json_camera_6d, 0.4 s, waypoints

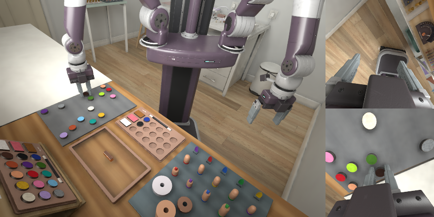R -349 -72 808, -7 75 66, -88 27 -40, 24. L 379 43 672, -8 75 65, -100 -4 -7, 94. Base. Camera 1265, 8 -75 -65
{"right": {"position": [-0.349, -0.072, 0.808], "rotation": [0.475, 0.604, -0.639, -0.877, 0.266, -0.400], "gripper": 0.024}, "left": {"position": [0.379, 0.043, 0.672], "rotation": [0.022, 0.656, -0.755, -0.997, -0.044, -0.068], "gripper": 0.094}, "base": [0.000, 0.000, 0.000]}

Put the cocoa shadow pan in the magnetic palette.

{"right": {"position": [-0.334, -0.082, 0.784], "rotation": [0.452, 0.611, -0.649, -0.889, 0.251, -0.383], "gripper": 0.000}, "left": {"position": [0.379, 0.043, 0.672], "rotation": [0.022, 0.655, -0.755, -0.997, -0.045, -0.069], "gripper": 0.094}, "base": [0.000, 0.000, 0.000]}
